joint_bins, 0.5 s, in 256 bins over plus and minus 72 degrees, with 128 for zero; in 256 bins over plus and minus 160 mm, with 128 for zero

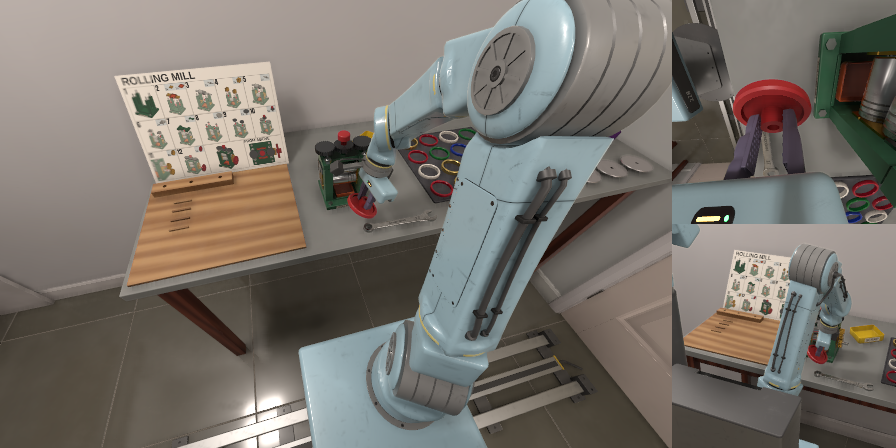R joints 30 13 24 121 -3 54 51, 448 -17 91, 4 23 -97, 98 17 8, 24. Torso joints 374. Base. Camera 14 166 556, 61 -16 -78, -25 -97 0

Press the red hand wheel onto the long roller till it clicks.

157 163 130 94 141 181 79 0 128 128 128 128
